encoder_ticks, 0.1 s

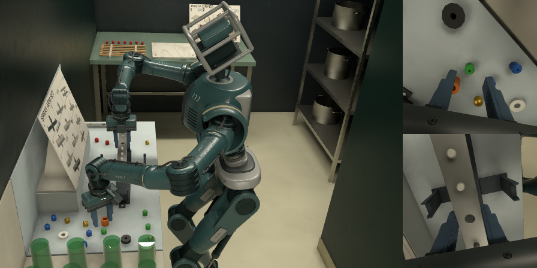R joints 98 14 -94 101 98 -87 -5, 393 9 150, -1 -1 -100, -100 -1 1, 34. L joints 96 64 -109 100 91 -76 -23, 448 342 59, -1 0 -100, 86 51 -1, 41. Torso joints 374. Base. Camera 311 1460 1043, -13 -86 -50, -99 12 6
3167,2210,980,3192,3162,1054,1992,34,3143,2774,806,3191,3082,1178,1784,41,374,0,0,2048

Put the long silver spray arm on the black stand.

3162,2208,975,3196,3151,1060,1997,0,3143,2774,806,3191,3082,1178,1784,41,374,0,0,2048
